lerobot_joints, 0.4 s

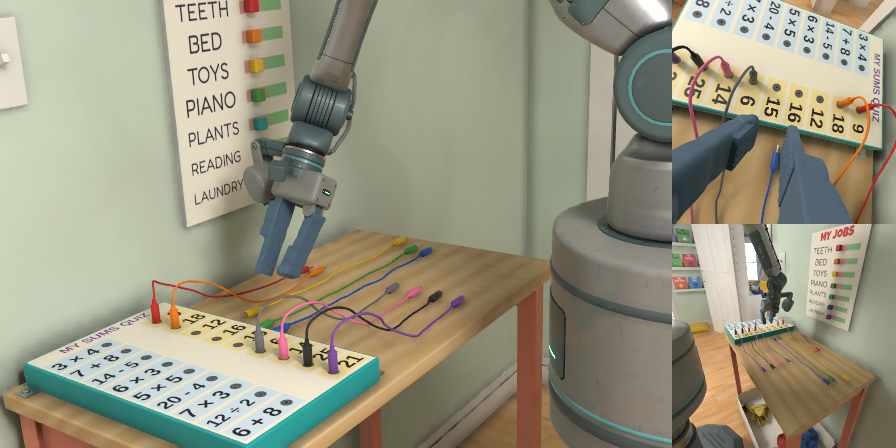R joints 21 43 111 59 34 42, 568 -81 117, 26 41 -87, 89 -45 6, 28. Torso joints 179. Base. Camera 187 1064 535, 23 -93 -29, -97 -22 -5
{"j1.pos": 21.3, "j2.pos": 42.9, "j3.pos": 111.3, "j4.pos": 59.0, "j5.pos": 34.2, "j6.pos": 42.3, "grip.pos": 31, "t1.pos": 179.1, "forward.pos": 0.0, "left.pos": 0.0, "turn_left.pos": 0.0}

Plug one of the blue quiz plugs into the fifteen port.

{"j1.pos": 31.2, "j2.pos": 53.4, "j3.pos": 105.6, "j4.pos": 71.2, "j5.pos": 50.7, "j6.pos": 21.1, "grip.pos": 31, "t1.pos": 179.0, "forward.pos": 0.2, "left.pos": -0.1, "turn_left.pos": 0.0}
